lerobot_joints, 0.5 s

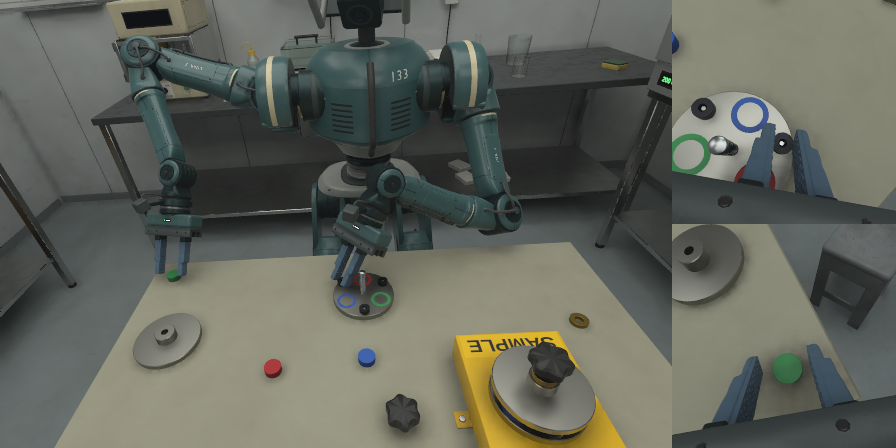R joints 29 114 -70 133 -154 28 84, 330 -460 27, 59 -12 -80, -22 -98 -1, 45. L joints 37 10 -60 117 -154 87 26, 394 -84 34, 41 -45 -79, -74 -67 1, 18. Torso joints 373. Base. Camera 952 -55 552, -82 -5 -57, 0 100 -8
{"right_j1.pos": 28.7, "right_j2.pos": 114.0, "right_j3.pos": -69.6, "right_j4.pos": 133.2, "right_j5.pos": -154.2, "right_j6.pos": 28.5, "right_j7.pos": 84.5, "right_grip.pos": 40, "left_j1.pos": 37.2, "left_j2.pos": 10.4, "left_j3.pos": -60.2, "left_j4.pos": 116.8, "left_j5.pos": -154.1, "left_j6.pos": 87.3, "left_j7.pos": 26.4, "left_grip.pos": 17, "t1.pos": 372.7, "forward.pos": 0.0, "left.pos": 0.0, "turn_left.pos": 0.0}

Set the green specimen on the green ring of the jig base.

{"right_j1.pos": 29.1, "right_j2.pos": 112.5, "right_j3.pos": -70.9, "right_j4.pos": 132.1, "right_j5.pos": -155.5, "right_j6.pos": 28.5, "right_j7.pos": 84.9, "right_grip.pos": 21, "left_j1.pos": 36.8, "left_j2.pos": 10.8, "left_j3.pos": -60.5, "left_j4.pos": 116.4, "left_j5.pos": -154.4, "left_j6.pos": 86.3, "left_j7.pos": 26.2, "left_grip.pos": 8, "t1.pos": 372.7, "forward.pos": -0.1, "left.pos": -0.1, "turn_left.pos": 0.0}
